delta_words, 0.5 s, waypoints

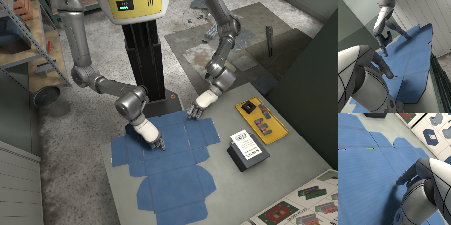R -91 739 290, 1 100 -1, 70 -2 -71, 71, tips 9 -10 133, 17 108 136, 7 47 80, -11 44 71. L 100 740 424, -26 94 -23, 69 34 63, 31, tips 14 -18 123, 16 -83 124, 7 -47 80, -11 -44 71. Base. Camera 766, -3 86 51, 100 3 0

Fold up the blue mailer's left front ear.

R down 8t500500500i500505498m500500500r500500500 L left 1 down 11 near 1 close 1t500500500i500500499m500500499r500500500 B500500500
